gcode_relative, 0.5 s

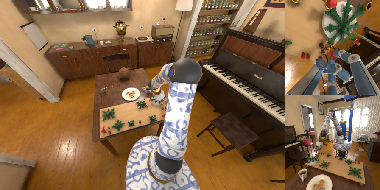R 472 -194 141, 10 -41 -91, 22 -88 42, 19, tips 0 29 103, 11 4 147, -12 4 147. Base. Head -18 47. Camera 16 126 778, 65 -21 -73, -31 -95 0

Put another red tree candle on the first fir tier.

G91 G1 X0.9 Y-1.6 Z-1.2 A0.0 B0.0 C0.0 S4.8
